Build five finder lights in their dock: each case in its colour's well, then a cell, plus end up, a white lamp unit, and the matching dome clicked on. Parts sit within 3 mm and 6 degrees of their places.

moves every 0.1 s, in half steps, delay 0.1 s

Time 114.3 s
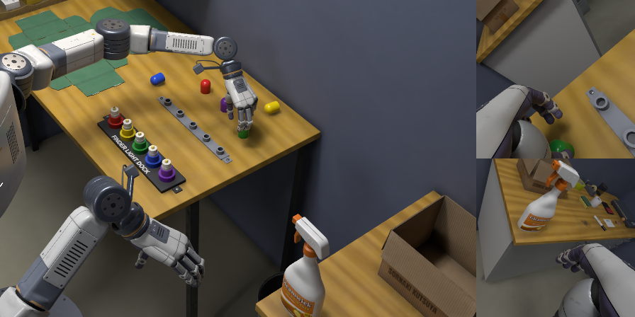C544 R479776457500600500599500487096t515488623i521606624m504606625r487607622l472604602e403772412 L517835641499600499444500583044t515483624i523424626m506424625r490460566l479461559e427779659

L515514512
hold
hold
L500518500
L500536500t500495500i500507500m500505500
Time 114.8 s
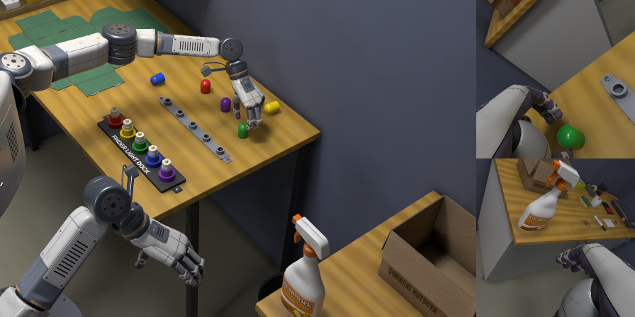C544 R479776457500600500599500487096t515488623i521606624m504606625r487607622l472604602e403772412 L522838645500600500439500579044t515483624i523424626m506424625r490460566l479461559e430780656

L500548500
L502544501t500495500i500507500m500505500
L500530500t500496500i500507500m500505500
Lt500496500i500507500m500505500
Lt500501500i500503499m500505500
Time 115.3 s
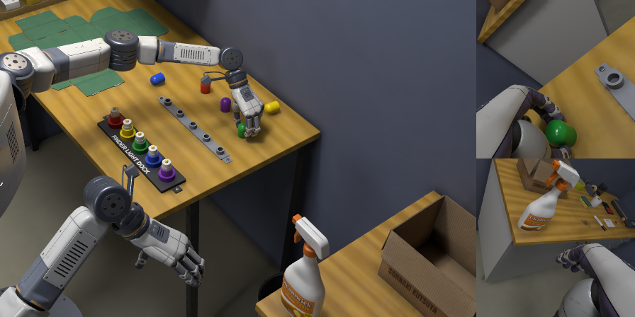C544 R479776457500600500599500487096t515488623i521606624m504606625r487607622l472604602e403772412 L522847645500600500439500579031t515478624i523432626m506430626r490460566l479461559e431784653

Lm500506500
Lm500506500
Lt501499500m500506500
Lt501488498i500504499m500503498r500500499
Lt501478495i499509498m500506496r500500497l500500498
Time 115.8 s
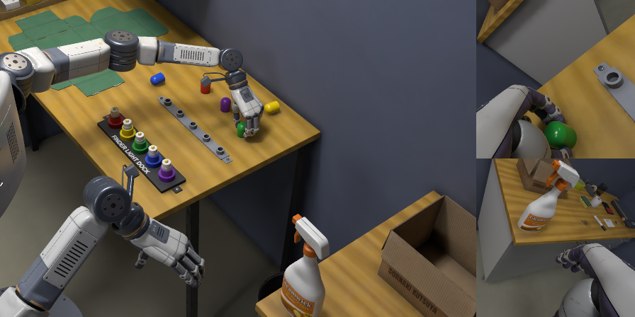C544 R479776457500600500599500487096t515488623i521606624m504606625r487607622l472604602e403772412 L522847645500600500439500579029t515480625i524435625m506437626r490460566l479461559e431784654

Lt502471491i498512496m499510494
Lt502474492i498513496m499512494r500500497l501500497
Li498514496m499513495r500500497
L494492498500502500500t502475493l501499498
L481480493r500500497l500500498
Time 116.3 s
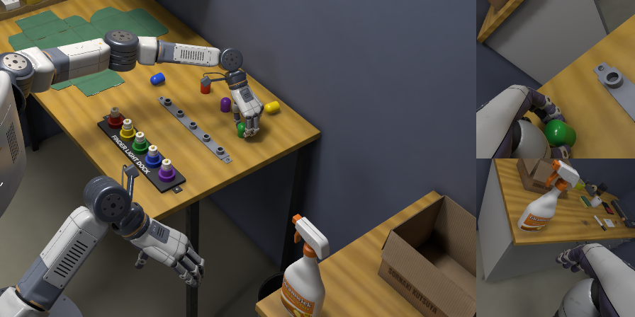C544 R479776457500600500599500487096t515488623i521606624m504606625r487607622l472604602e403772412 L522847645500600500439500579025t515476624i524435625m506437625r490460561l479461556e431784654

L460468488498506499500
L431464480498508499500r500499497l500500498
L407464474500510500500e413468571
L394464469500512500500e406460569
L391466468500512500500r500499498l500499498
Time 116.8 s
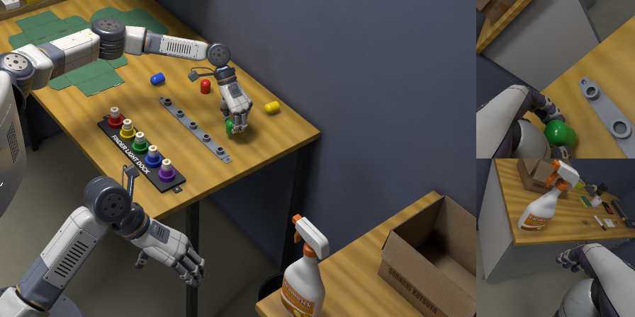C544 R479776457500600500599500487096t515488623i521606624m504606625r487607622l472604602e403772412 L510840642500600500443500582025t514477624i524435625m506437625r490459558l479460553e419780665

L393468466498512499500
L393470466497512501500
L393470466497512501500r500498499l500499499
L392468468499512502500
L392468468499514502500
